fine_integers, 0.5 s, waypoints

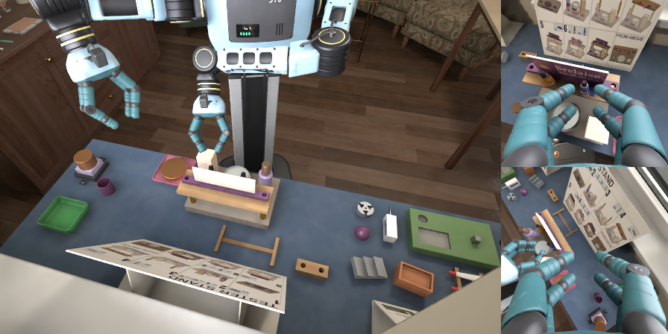R 509 -335 403, 36 26 -90, 62 -79 2, 28, tips 19 -22 131, 19 22 131, -19 22 131, -19 -22 131. L 436 -174 220, 67 -6 -74, -12 -99 -3, 26, tips 18 21 131, 19 -21 131, -19 -21 131, -19 21 131. Base. Camera 982 -117 792, -63 6 -77, 10 100 0
50851,-33454,40320,-27777,-9660,-6575,2821,1863,-2196,13084,1857,2246,13112,-1857,2215,13100,-1857,-2190,13131,43585,-17362,21972,29074,-1842,11278,2593,1831,2095,13115,1857,-2118,13122,-1857,-2062,13113,-1857,2067,13094,0,0,0

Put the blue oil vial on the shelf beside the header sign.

51029,-32657,40980,-27882,-9225,-6866,4358,1863,-3396,13084,1857,3446,13112,-1857,3415,13100,-1857,-3390,13131,43545,-16526,22675,28936,-2165,11179,4108,1831,3294,13115,1857,-3263,13122,-1857,-3263,13113,-1857,3274,13095,-15,-35,5
